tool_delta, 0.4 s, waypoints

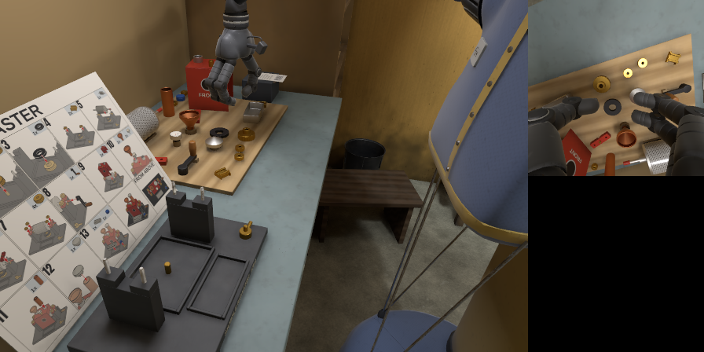R -62 353 907, 0 100 -1, -61 -1 -79, 49, tips 0 -37 160, 15 35 161, -15 35 161. Camera 1293, 1 55 84, 100 -3 0

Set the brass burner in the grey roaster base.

R501458591500500516501t500500500i500500500m500500500
